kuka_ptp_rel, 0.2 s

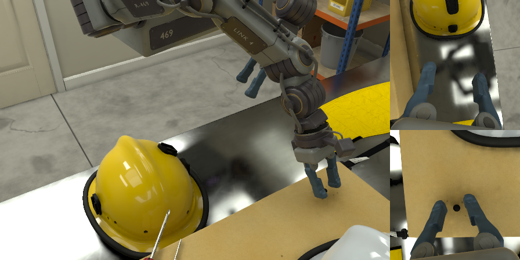R joints 119 -12 29 80 30 -8 7, 521 -46 130, 50 0 -87, 0 -100 0, 26. L joints 130 18 61 118 26 -28 82, 284 -30 233, -16 -47 -87, -86 50 -11, 56. Torso joints 596. Base. Camera 774 -569 698, -60 49 -63, 63 77 -1

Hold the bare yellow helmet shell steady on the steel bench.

R: PTP_REL {A1 -0.13, A2 -0.03, A3 -0.04, A4 -0.01, A5 -0.02, A6 0.11, A7 0.02}
